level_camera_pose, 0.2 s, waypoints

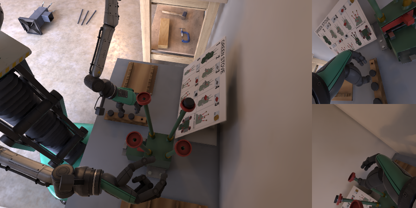R 10 513 103, 81 -1 59, 58 20 -79, 33, tips 15 23 125, 23 71 125, 6 72 125, -9 40 66, -21 39 60. L -101 769 403, 1 100 0, -100 1 -9, 40, tips 15 -19 124, 24 -75 125, 6 -74 125, -10 -41 66, -21 -39 59. Base. Camera 883, 2 87 49, 100 -2 0
R503628276581499559558520421033t500500500i500500500m500500500r500500500l500500500 L475692351501600500400501491040t500500500i500500500m500500500r500500500l500500500 B500500500

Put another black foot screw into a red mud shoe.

hold
